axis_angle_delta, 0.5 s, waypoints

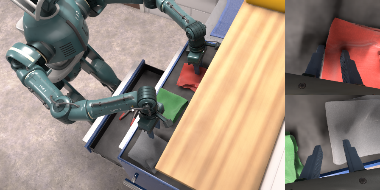R 623 -196 440, 10 -11 -99, 0 -99 11, 37. L 647 164 404, 15 -9 -98, 7 -99 10, 30. Base. Camera 886 -516 1417, -34 38 -86, 86 49 -12

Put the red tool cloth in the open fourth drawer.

right position: 0.1 0.0 0.0
left position: 0.0 -0.6 -0.5; rotation: -0.71 0.64 -0.30 0.5; gripper: 1.9
base: 0.0 0.0 0.0
